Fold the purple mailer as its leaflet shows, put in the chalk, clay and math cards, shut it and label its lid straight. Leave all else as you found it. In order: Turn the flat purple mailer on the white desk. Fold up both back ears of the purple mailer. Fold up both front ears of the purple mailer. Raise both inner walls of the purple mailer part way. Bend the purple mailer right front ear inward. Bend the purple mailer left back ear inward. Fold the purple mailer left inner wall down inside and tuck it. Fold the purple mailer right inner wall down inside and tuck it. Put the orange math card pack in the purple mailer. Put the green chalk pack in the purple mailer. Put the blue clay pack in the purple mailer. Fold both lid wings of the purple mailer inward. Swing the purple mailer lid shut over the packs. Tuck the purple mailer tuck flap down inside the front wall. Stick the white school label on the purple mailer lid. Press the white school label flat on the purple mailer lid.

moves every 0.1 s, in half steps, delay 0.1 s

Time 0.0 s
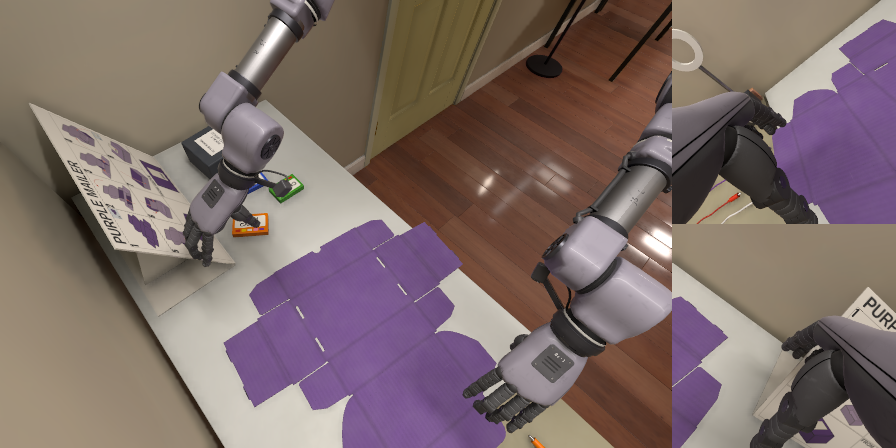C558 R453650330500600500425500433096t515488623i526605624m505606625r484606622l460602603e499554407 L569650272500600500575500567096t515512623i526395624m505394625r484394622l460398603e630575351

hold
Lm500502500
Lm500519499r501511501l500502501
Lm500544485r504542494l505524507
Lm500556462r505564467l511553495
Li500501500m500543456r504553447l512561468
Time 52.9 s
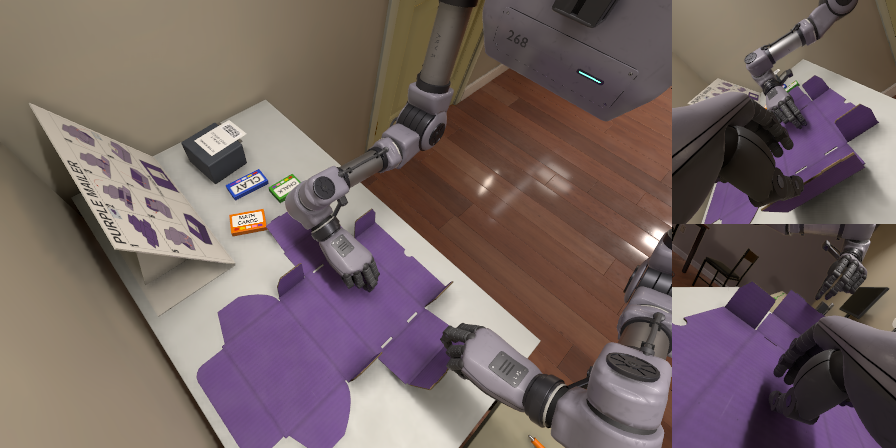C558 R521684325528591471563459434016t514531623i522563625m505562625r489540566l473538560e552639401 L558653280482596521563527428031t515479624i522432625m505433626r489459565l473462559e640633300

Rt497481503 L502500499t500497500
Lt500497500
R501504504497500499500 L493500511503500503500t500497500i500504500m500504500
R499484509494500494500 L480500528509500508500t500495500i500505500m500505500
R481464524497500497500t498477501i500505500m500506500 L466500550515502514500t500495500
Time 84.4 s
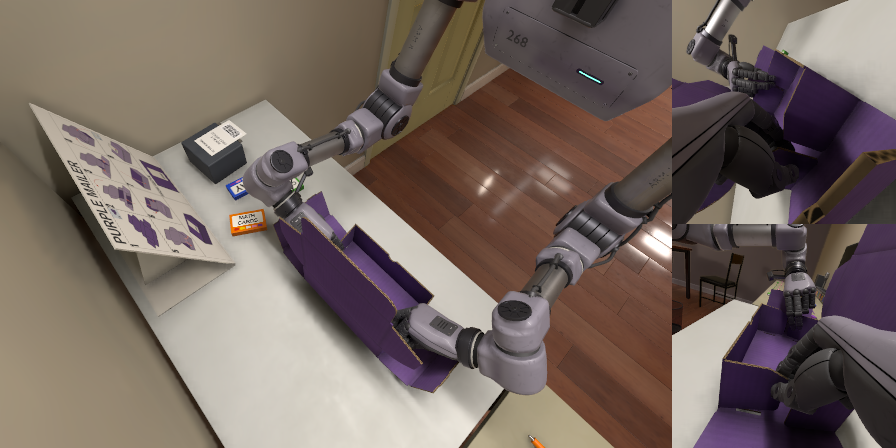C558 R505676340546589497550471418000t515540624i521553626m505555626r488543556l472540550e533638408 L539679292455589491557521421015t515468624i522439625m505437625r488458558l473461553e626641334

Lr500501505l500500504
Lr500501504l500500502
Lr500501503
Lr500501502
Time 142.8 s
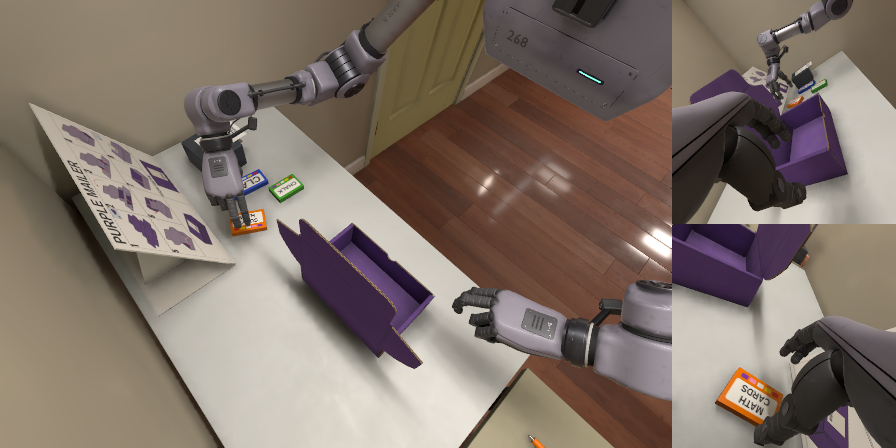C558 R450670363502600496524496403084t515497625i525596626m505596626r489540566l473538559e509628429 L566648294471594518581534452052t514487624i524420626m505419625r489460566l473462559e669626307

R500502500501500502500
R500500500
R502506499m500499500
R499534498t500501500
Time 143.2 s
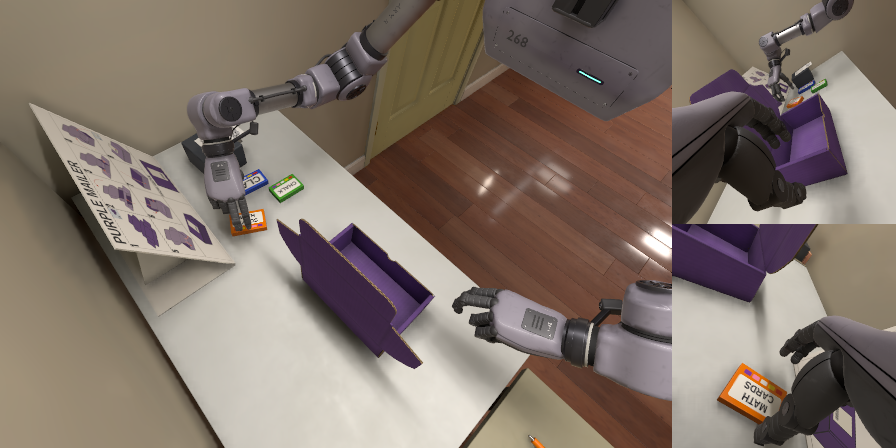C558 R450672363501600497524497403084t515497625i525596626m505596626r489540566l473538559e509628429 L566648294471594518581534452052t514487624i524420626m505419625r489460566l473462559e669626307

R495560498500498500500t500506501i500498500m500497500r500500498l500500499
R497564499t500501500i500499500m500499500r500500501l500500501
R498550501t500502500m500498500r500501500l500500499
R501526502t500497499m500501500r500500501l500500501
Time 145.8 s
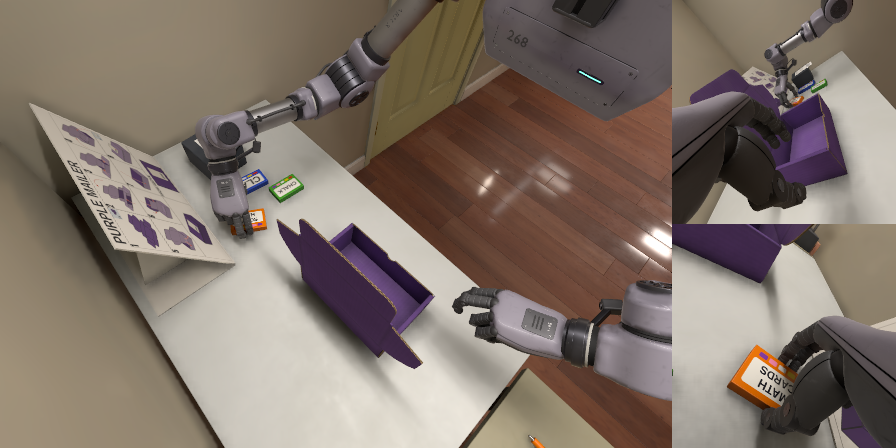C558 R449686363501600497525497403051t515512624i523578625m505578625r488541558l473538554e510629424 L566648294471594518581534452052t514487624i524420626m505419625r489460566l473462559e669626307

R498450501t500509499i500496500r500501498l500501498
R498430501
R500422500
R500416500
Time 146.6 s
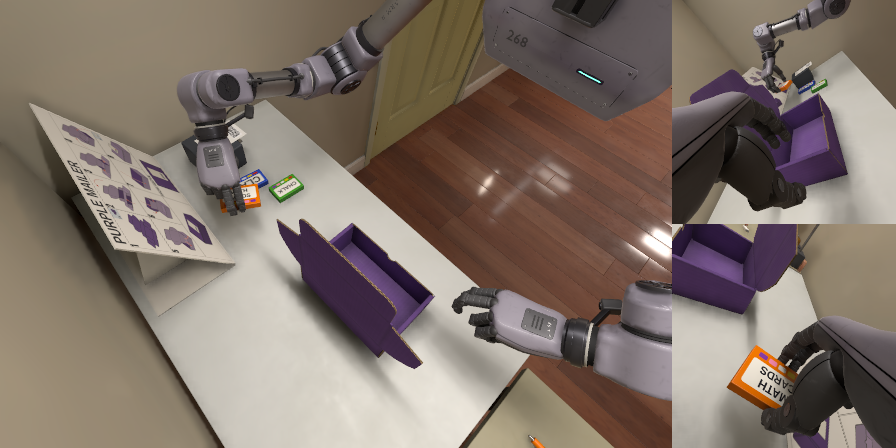C558 R449660363501600497525497403051t514512624i523579625m505578625r488542556l472539552e506626431 L566648294470594518581534452052t514487624i524420626m505419625r489460566l473462559e669626307

hold
B499500500
B494507503
B485519507
B477530510
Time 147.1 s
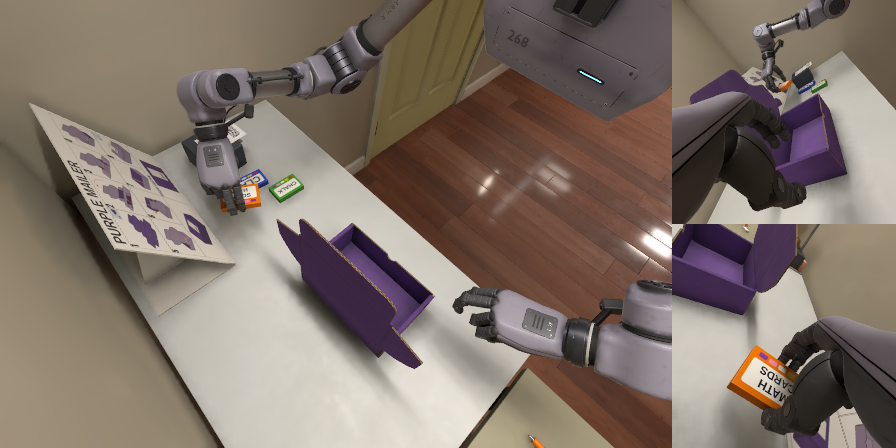C558 R450660363501600497525497403051t514512624i523579625m505578625r488542556l472539552e507626430 L566648294470594518581535452052t514487624i524420626m505419625r489460566l473462559e670626307

B474534511
R504502499t502510499r500501500l500501499 B477529510
B485518506
hold
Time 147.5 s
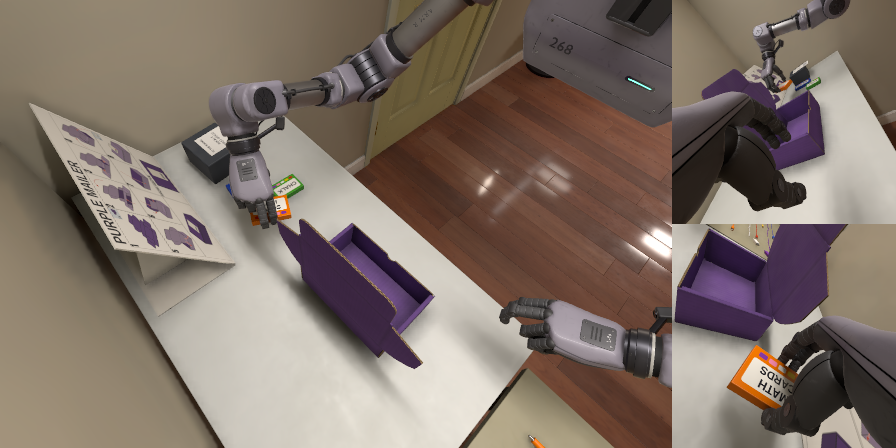C558 R469661355501600497528496404051t515512624i523579625m505578625r488542556l472540551e522626424 L587648289470594517582534455052t514487624i524420626m505419625r489460566l473462559e689626307

Rt500509499
hold
hold
hold
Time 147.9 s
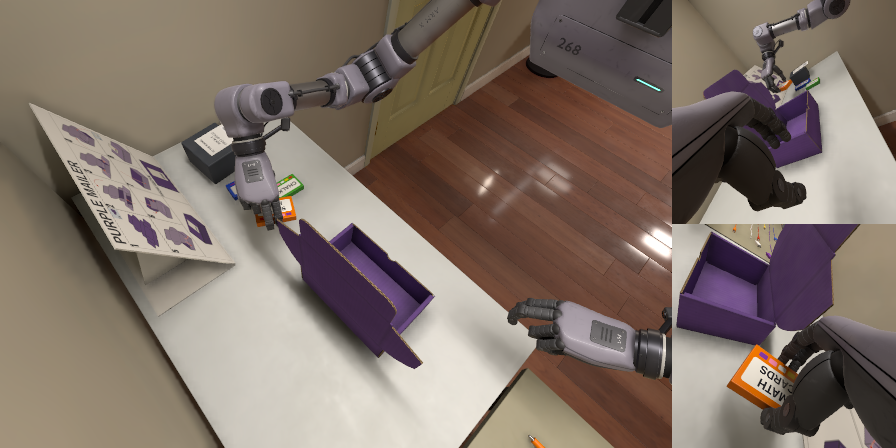C558 R469660354501600497529497404051t515512624i523579625m505578625r488543556l472540551e524626424 L588648290470594517582535455052t514487624i524420626m505419625r489460566l473462559e691626307

hold
hold
hold
R523494511497496499500
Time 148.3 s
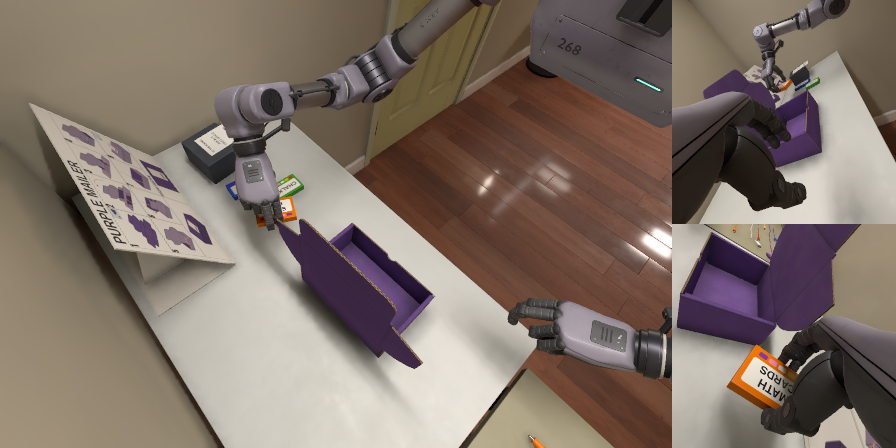C558 R470661354501600497529497404051t515512624i523579625m505578625r488543556l472540551e524626424 L588648290470594517582534455052t514487624i524420626m505419625r489460566l473462559e691626307

R548490522496490499500
R570488525495486498500
R580488517494486496500
R577492491494488496500
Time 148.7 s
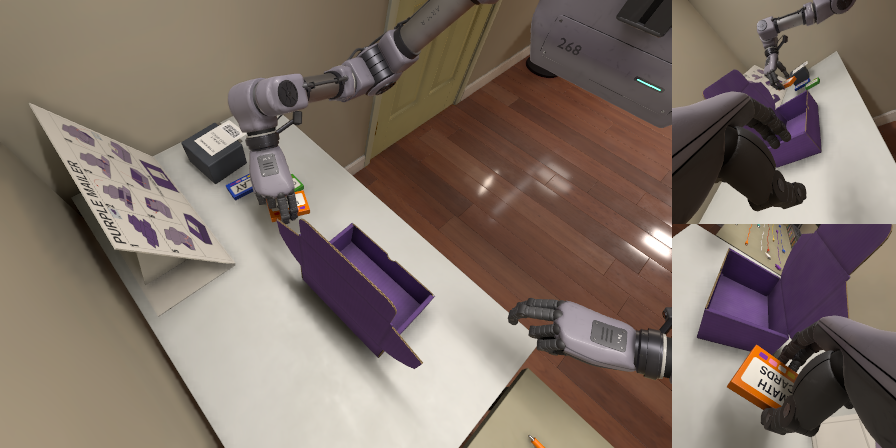C558 R479659358502600494534494406051t515512624i523579625m505578625r488543556l472540551e527626433 L589648290470594517582534455052t514487624i524420626m505419625r489460566l473462559e691626307

R572496463495488498500
R568500439495490498500
R565504425497492497500
R562504422497492497500
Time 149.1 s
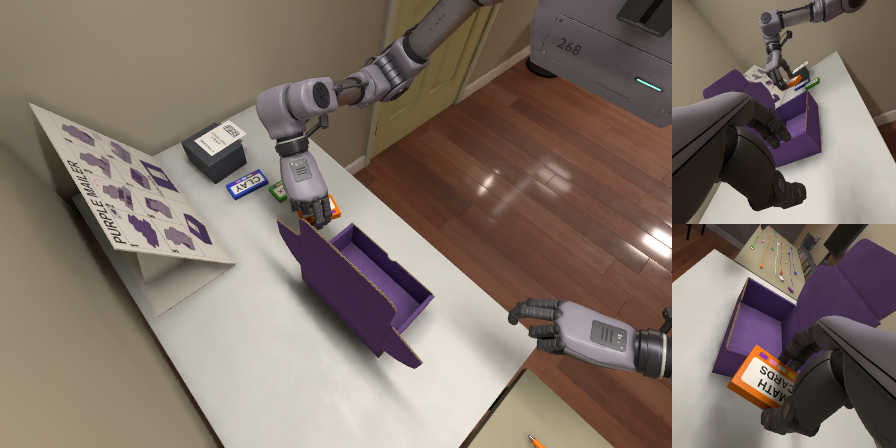C558 R495658351504599491542490410051t515512624i523579625m505578625r488543556l472540551e537632430 L589648290470594517582534455052t514487624i524420626m505419625r489460566l473462559e691626307

R561506424497494499500
R560510427497492499500
R555516433500490500500
R540532449503488501500
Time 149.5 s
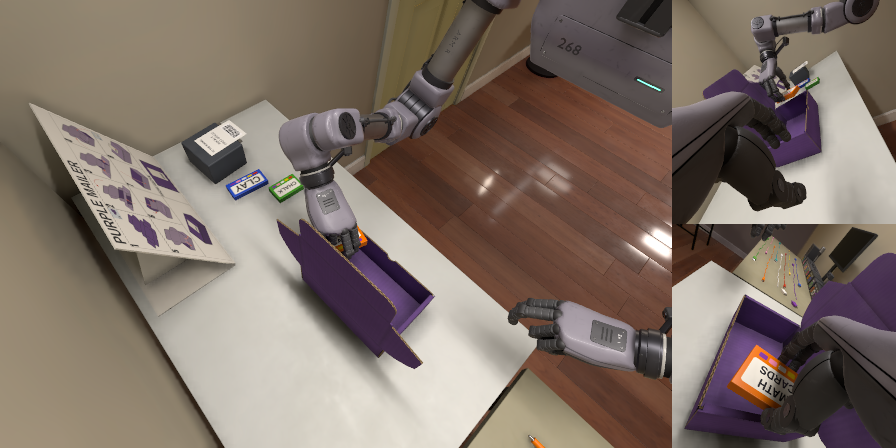C558 R509660334506599489547487413051t515512624i523579625m505578625r488543556l472540551e551638407 L589648290470594516582534455052t514487624i524420626m505419625r489460566l473462559e691626307

R528546463503486503500
R517562482506484506500
R508572493508482506500
R501570497508484506500
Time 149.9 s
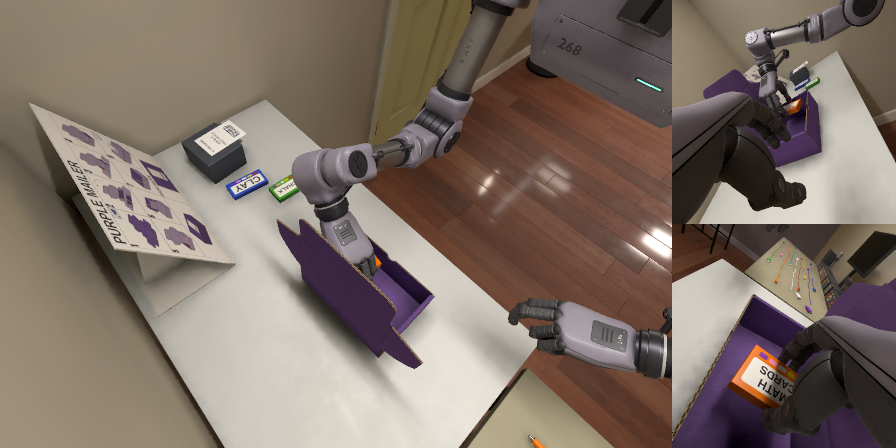C558 R515669326505600492556491418051t515512624i523579625m505578625r488543556l472540551e559638394 L589648289470594516582534455052t514487624i524420626m505419625r489460566l473462559e691626307

R497556499506488504500
R500544500503494503500
R500532500
R500516500
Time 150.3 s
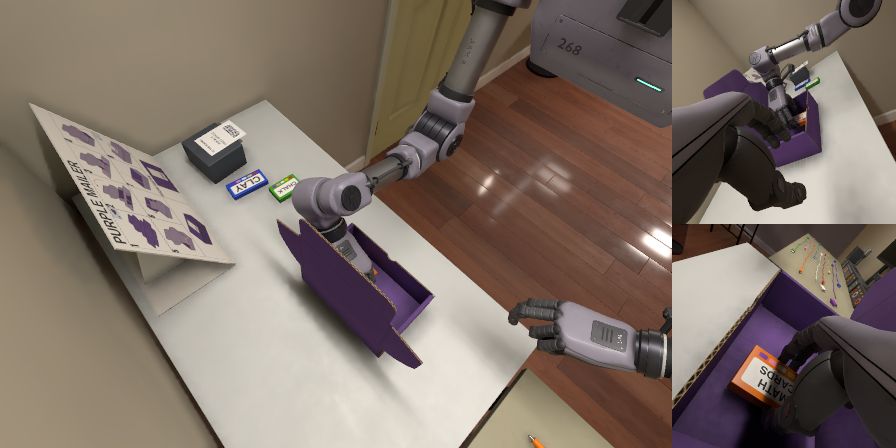C558 R515683326503600497564496423051t515512624i523579625m505578625r488543556l472540551e559637391 L589648289470594516582534455052t514487624i524420626m505419625r489460566l473462559e691626307

R500504500
hold
hold
hold
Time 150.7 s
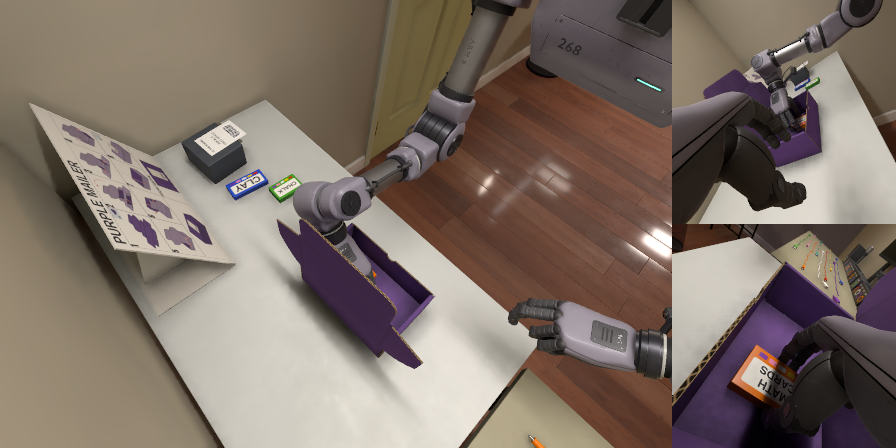C558 R515685326502600497564497423051t515512624i523579625m505578625r488543556l472540551e560637391 L589648289470594517582534455052t514487624i524420626m505419625r489460566l473462559e691626307

hold
hold
R500498500
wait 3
Rt500505500i500498500m500497500
Rt499500500i500499500m500499500
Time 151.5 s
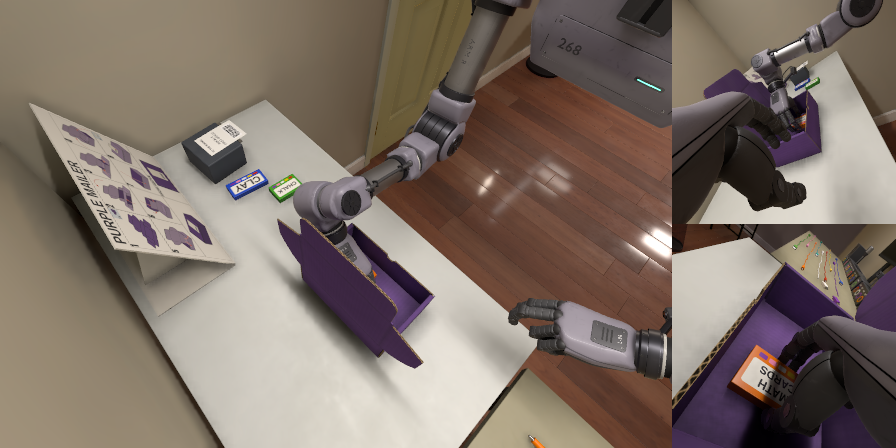C558 R515685326502600497564496423051t515512624i523579625m505578625r488543556l472540551e560637391 L589648289470594517582534455052t514487624i524420626m505419625r489460566l473462559e691626307

Rt500499500i500501500m500501500
Ri500501500
Rt501500500i500502500m500502500
Rt500499500i500502500
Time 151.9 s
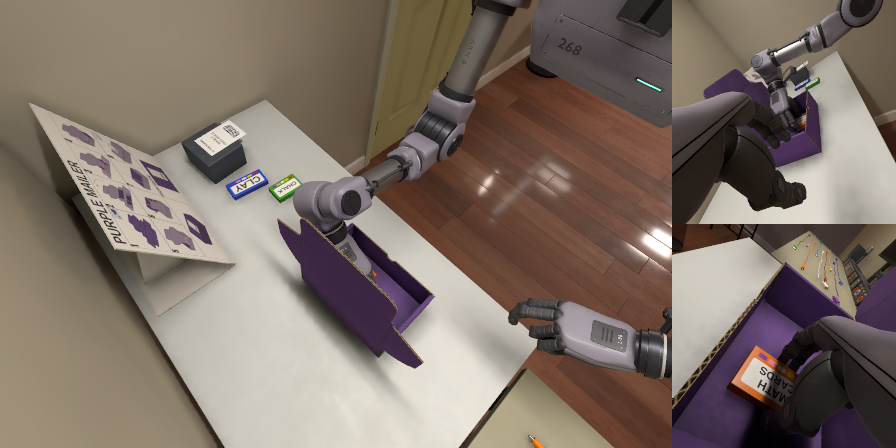C558 R515685326502600497564496423054t515510624i523580625m505580625r488543556l472540551e560637391 L589648289470594517582534455052t514487624i524420626m505419625r489460566l473462559e691626307

Rt500495500i500505500m500505500
Rt500492500i501508500m500509500r500498505l500499504
Ri501509500m500509500r500497506l501497505
Rt500496500r500497507l501498506
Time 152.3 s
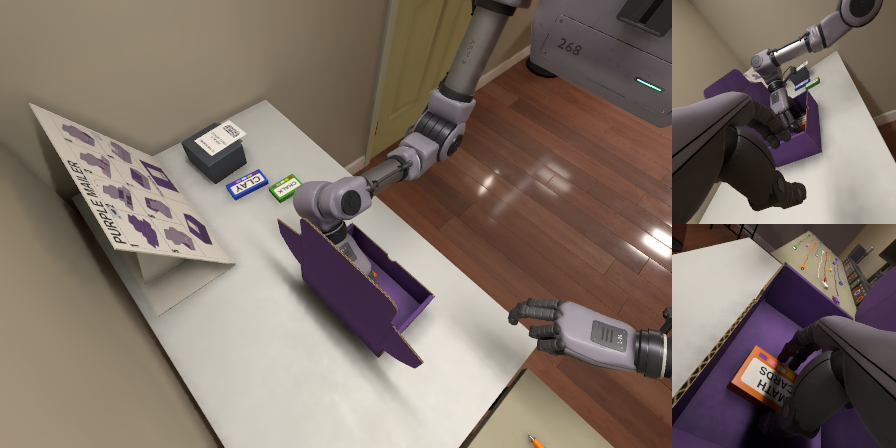C558 R515685326502600497564496423066t515505624i524586626m505586625r488542558l472540553e560637391 L589648289470594517582534455052t514487624i524420626m505419625r489460566l473462559e691626307

Rt500499500m500503500r500499506l500499505
hold
Rl500500502
hold
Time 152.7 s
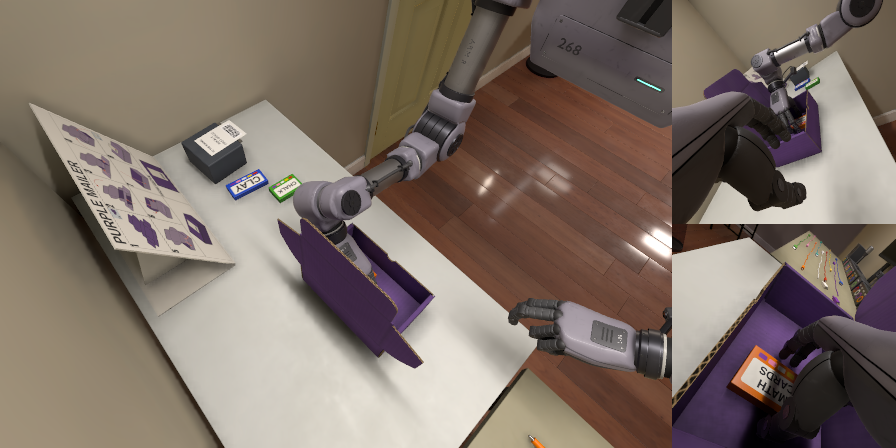C558 R515685326502600497564496423073t515503624i524591626m505590625r489540565l473538558e560637391 L589648289470594517582534455052t514487624i524420626m505419625r489460566l473462559e691626307

R500482500497502499500r500500501
R500452500495510498500l500500501
R498430501494514496500
R499424503494514494500
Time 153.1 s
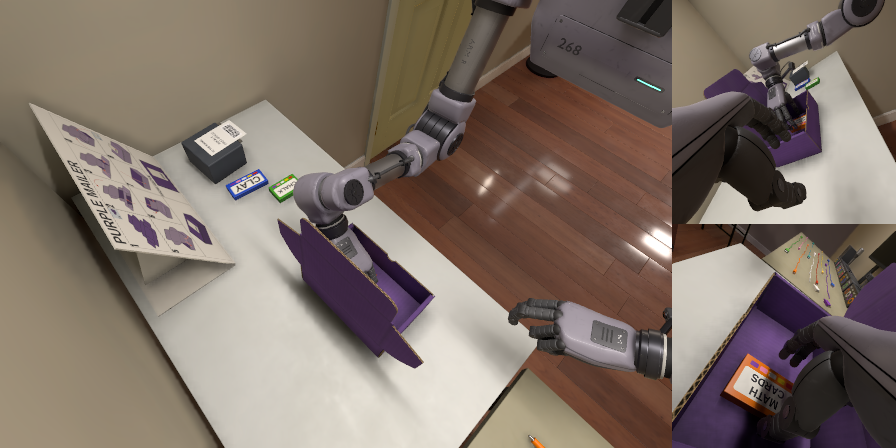C558 R515678326503600495560494420073t515503624i524591626m505591625r489540566l473538559e560637392 L589648289470594517582534455052t514487624i524420626m505419625r489460566l473462559e691626307

R498424501492516494500
R499426503492516494500
R486442522t500497500i500503500m500503500
R462474557499500498500t500495500i500505500m500505500
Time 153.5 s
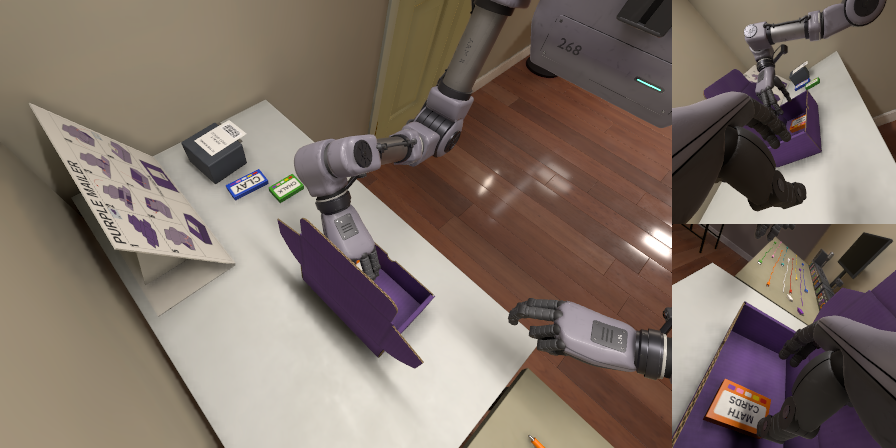C558 R515661326506599488550487415073t515503624i524591626m505591625r489540566l473538560e560638395 L589648289470594517582534455052t514487624i524420626m505419625r489460566l473462559e691626307

R444496584503494501500m500505500
R439502593503492501500
R440502590503492501500
R443502587504492501500
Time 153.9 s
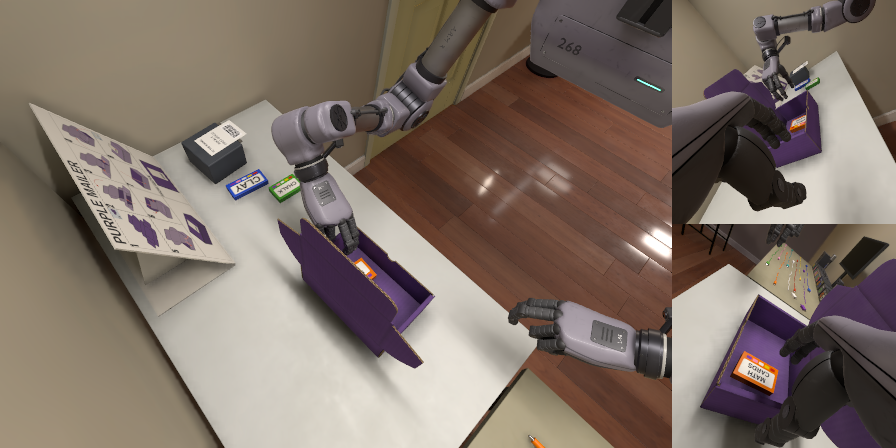C558 R503659344506599490554489417083t515498624i525595626m505596626r489540566l473538560e545637415 L589648290470594517582535455052t514487624i524420626m505419625r489460566l473462559e691626307

R442502590505492502500
R440502590503492503500
R442502590503492501500
R440502590503492501500
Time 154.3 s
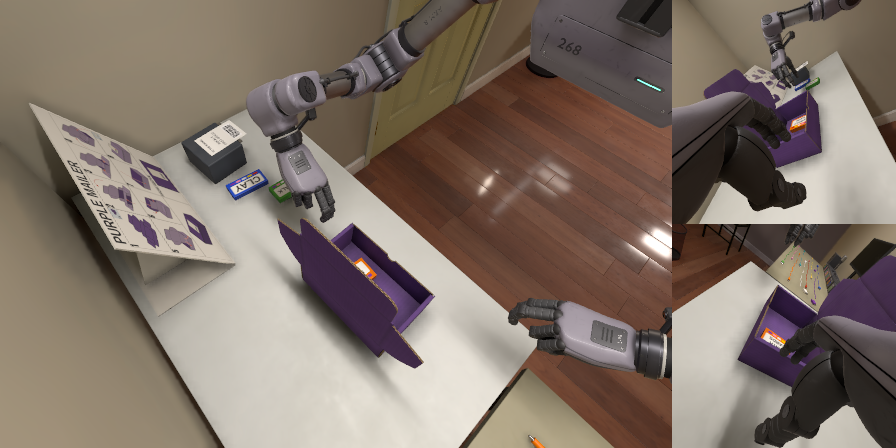C558 R491660364504600493559492420083t515498624i525595626m505596625r489540566l473538560e531627436 L589648289470594517582534455052t514487624i524420626m505419625r489460566l473462559e691626307

R441502588503492503500
R443502587505492502500
R446510582503492503500
R456524568503494503500
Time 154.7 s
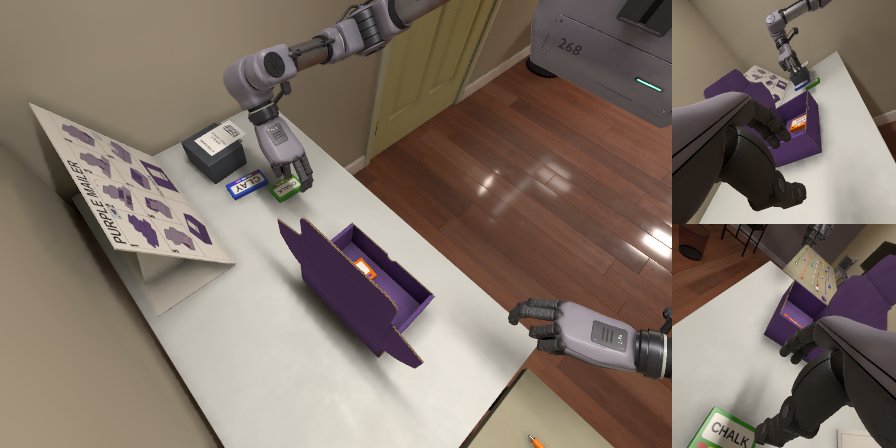C558 R478660383503600496564495423083t515498624i525595626m505596625r489540566l473538560e521614451 L589648290470594517582534455052t514487624i524420626m505419625r489460566l473462559e691626307

R471542546
R487556519
R499548503
R502524499
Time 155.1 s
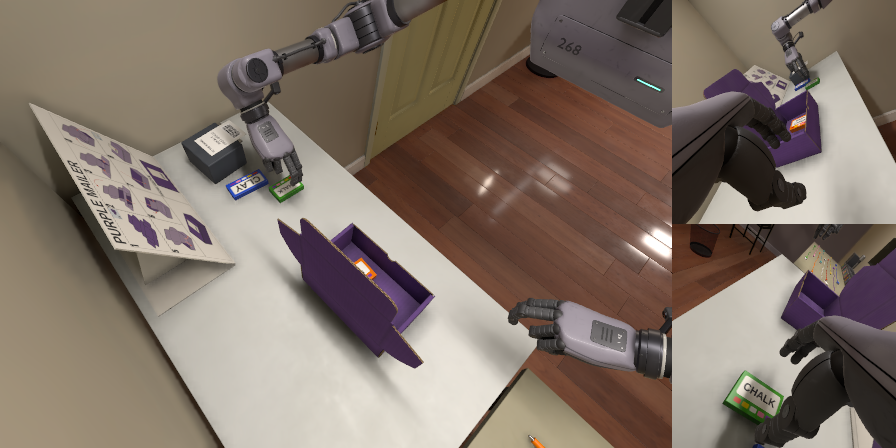C558 R473670392503600497566496425083t515498624i525595626m505596625r489540566l473538560e520613452 L589648290470594517582534455052t514487624i524420626m505419625r489460566l473462559e691626307

hold
hold
hold
R497534492t500502500
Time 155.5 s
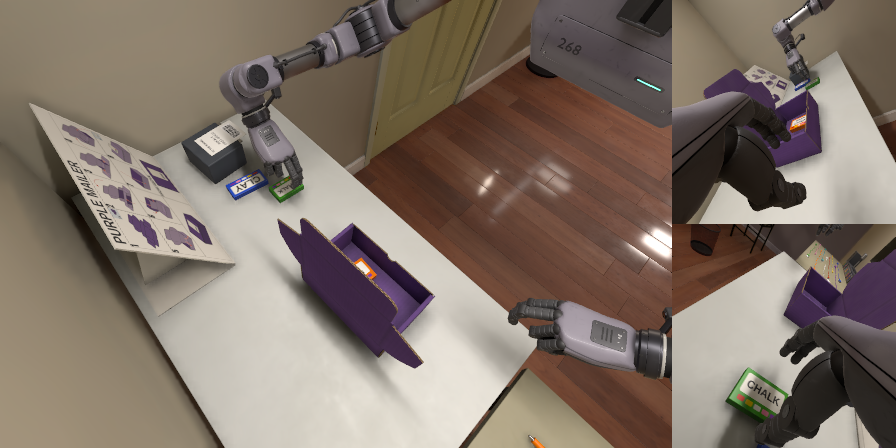C558 R473671392502600497566497425083t515498624i525595626m505596625r489540566l473538560e521614450 L589648290470594517582534455052t514487624i524420626m505419625r489460566l473462559e691626307

R495564487500502500500t500506501i500498500m500498500r500500499l500500499
R500566487t500502500i500499500m500499500r500501500l500499500
R501550496t500503500r500501500
R500526500t500506500i500498500m500497500r500500499l500500499
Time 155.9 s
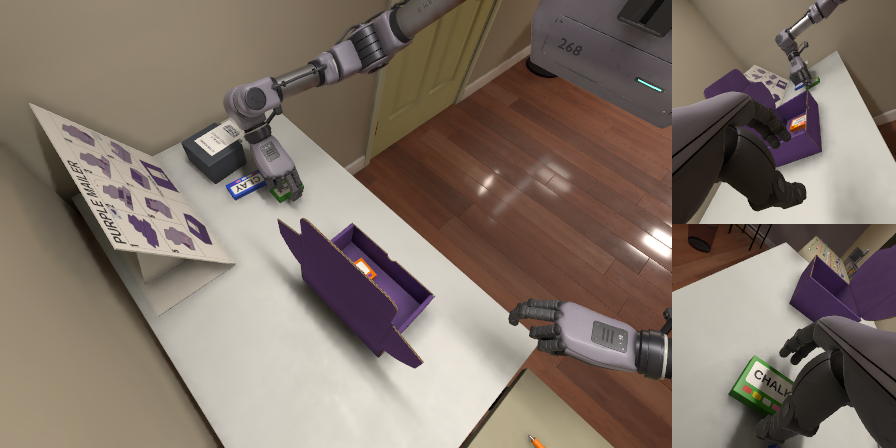C558 R472683390503600497565496424078t515501625i525594626m505595625r489540566l473537559e523620443 L589648289470594516582534455052t514487624i524420626m505419625r489460566l473462559e691626307

R500510500t500501500i500499500m500499500r500499500l500501500
Rt500498500m500499500
Rt500501500i500499500m500499500r500500501l500500501
Rt500505500i500495500m500495500
Rt500510500i499492500m500492500
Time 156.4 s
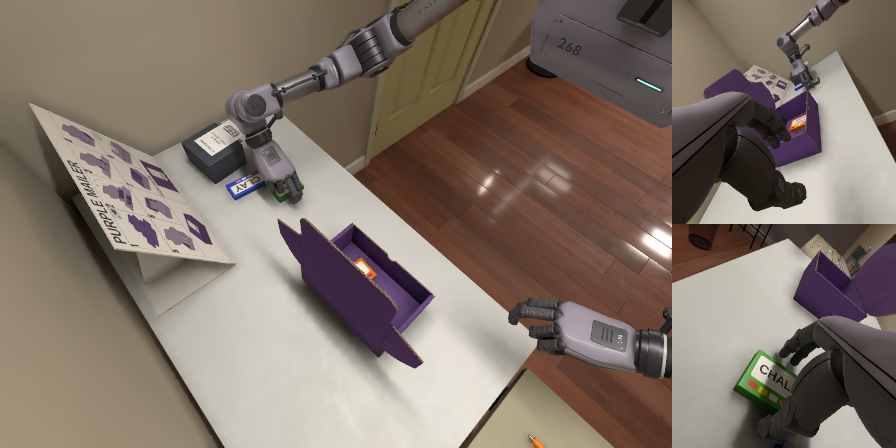C558 R472685390502600497565496424076t515502625i525593626m505593625r489540566l473538560e523621441 L589648289470594517582534455052t514487624i524420626m505419625r489460566l473462559e691626307

Rt500511500i499490500m500489500
Rt500511500i499489500m500489500
Rt500510500i499489500m500489500
Rt500496500i499489500m500489500
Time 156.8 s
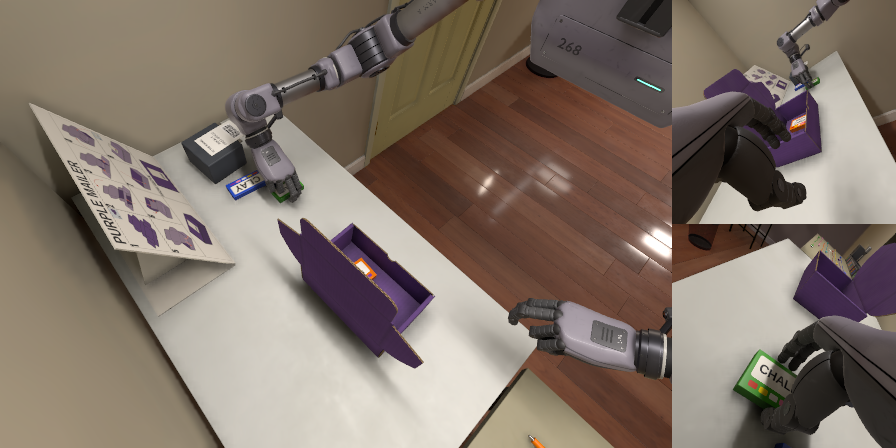C558 R472685390502600497565497424054t515514625i524582626m505582626r489540566l473538560e523621441 L589648289470594517582534455052t514487624i524420626m505419625r489460566l473462559e691626307

Rt500499500i500500499m500499500
Rt501506499i500500499m500500499r500500498l500500498
Rt501512499i500501500m500501499r500500497
Ri500498500l500500497
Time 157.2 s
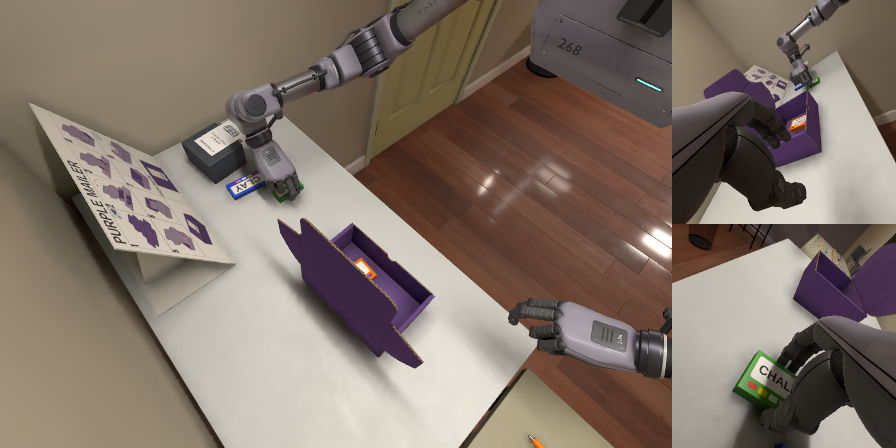C558 R472685390502600497565497424050t515513625i523578625m505578626r489540566l473538560e523621441 L589648289470594517582534455052t514487624i524420626m505419625r489460566l473462559e691626307

Rt500509499i500494500m500495499r500500497
Rr500500497l500500498
Rl500500498
Rr500500497l500500498
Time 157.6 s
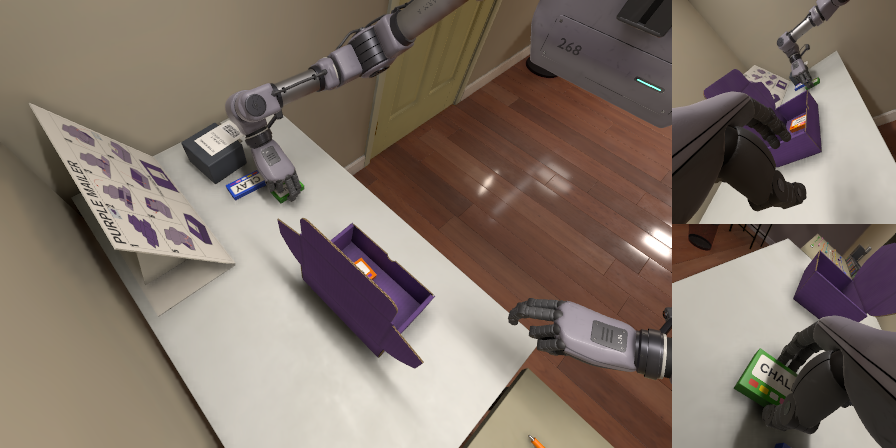C558 R472685390502600497565497424048t515516624i523578625m505579625r489540562l473538556e523621441 L589648289470594517582534455052t514487624i524420626m505419625r489460566l473462559e691626307

Rt501509499l500500498
hold
Rr500501497l500501498
R500494500
R500474500
R498452501r500501499l500501498
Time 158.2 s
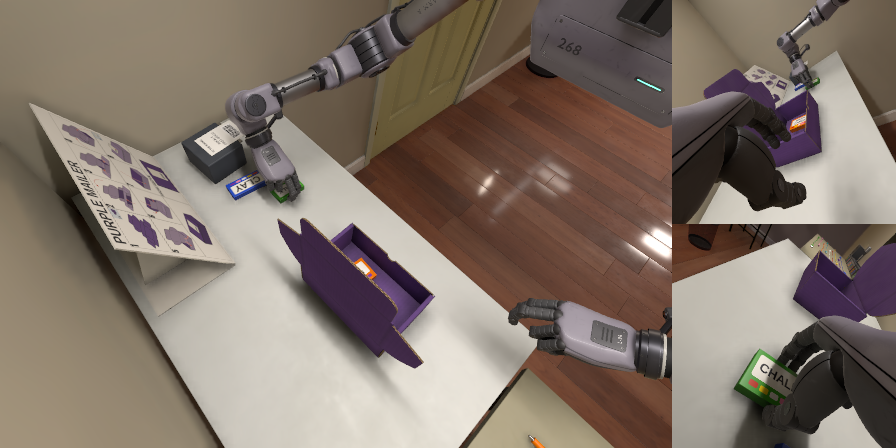C558 R472685390502600497565496424048t515515624i523578625m505578625r488541557l473538553e523621441 L589648289470594517582534455052t514487624i524420626m505419625r489460566l473462559e691626307

R498430501
R500418500
R501416502r500501499l500501499
R500422500
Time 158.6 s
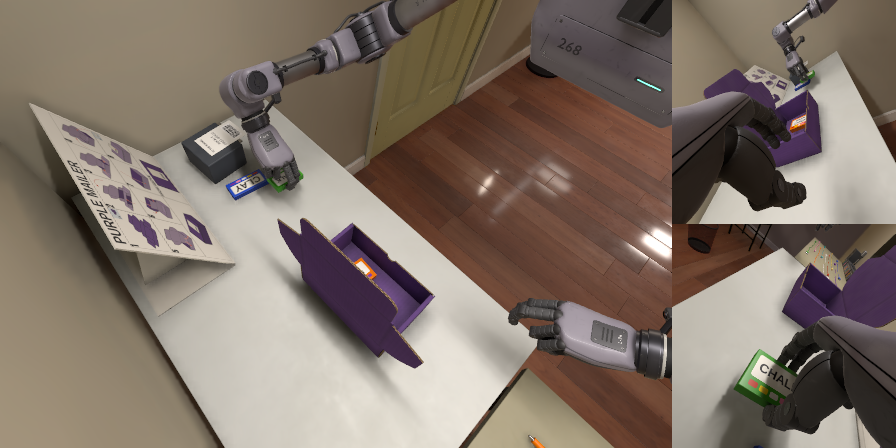C558 R472671390502600497565497424048t515515624i523578625m505578625r488542556l472539551e521615449 L589648289470594517582534455052t514487624i524420626m505419625r489460566l473462559e691626307

R500450500
R500484500
hold
hold
